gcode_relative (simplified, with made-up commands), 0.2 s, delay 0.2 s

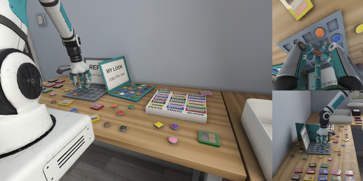R 545 250 51, 7 0 -100, 99 13 7, 28, tips 0 -22 147, 20 -6 146, 13 18 146, -12 18 146, -21 -6 147. Base. Camera -74 -318 333, 86 33 -38, 34 -94 -4

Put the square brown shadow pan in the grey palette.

G91 G1 X26.7 Y-18.6 Z-9.3 A0.2 B-0.4 C-3.3 S12.4
